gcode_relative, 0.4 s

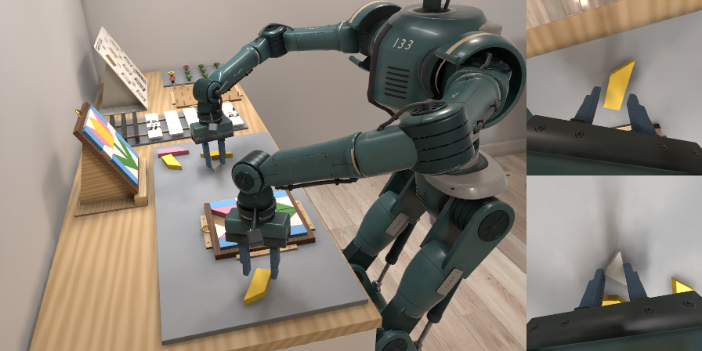R 509 -261 36, 0 0 -100, 98 19 0, 31. L 491 275 58, 1 0 -100, 89 -45 1, 43. Base. Camera 613 993 645, -17 -87 -47, -97 22 -6

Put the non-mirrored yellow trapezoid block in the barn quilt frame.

T1 G91 G1 X-0.1 Y0.1 Z7.9 A0.0 B0.0 C0.0 S0.4
